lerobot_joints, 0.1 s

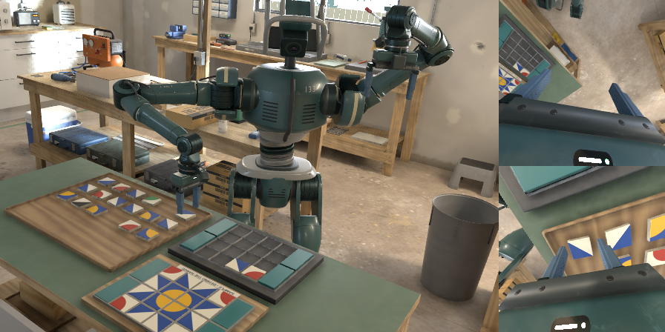R joints 90 82 -114 132 -106 73 5, 299 -316 52, 0 0 -100, 75 -66 0, 57. L joints 157 47 -119 99 -45 106 -132, 349 241 458, 1 0 -100, 0 100 0, 110. Torso joints 426. Base. Camera 1681 -238 750, -93 7 -37, 5 100 7
{"right_j1.pos": 90.4, "right_j2.pos": 81.5, "right_j3.pos": -113.7, "right_j4.pos": 132.4, "right_j5.pos": -106.2, "right_j6.pos": 72.8, "right_j7.pos": 4.9, "right_grip.pos": 52, "left_j1.pos": 157.0, "left_j2.pos": 46.7, "left_j3.pos": -118.8, "left_j4.pos": 99.3, "left_j5.pos": -44.6, "left_j6.pos": 106.5, "left_j7.pos": -132.2, "left_grip.pos": 100, "t1.pos": 425.8, "forward.pos": 0.0, "left.pos": 0.0, "turn_left.pos": 0.0}

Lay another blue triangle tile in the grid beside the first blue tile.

{"right_j1.pos": 89.0, "right_j2.pos": 84.7, "right_j3.pos": -114.5, "right_j4.pos": 133.8, "right_j5.pos": -107.9, "right_j6.pos": 72.2, "right_j7.pos": 3.6, "right_grip.pos": 52, "left_j1.pos": 157.0, "left_j2.pos": 46.6, "left_j3.pos": -118.9, "left_j4.pos": 99.3, "left_j5.pos": -44.7, "left_j6.pos": 106.5, "left_j7.pos": -132.2, "left_grip.pos": 100, "t1.pos": 425.8, "forward.pos": 0.0, "left.pos": 0.0, "turn_left.pos": 0.0}
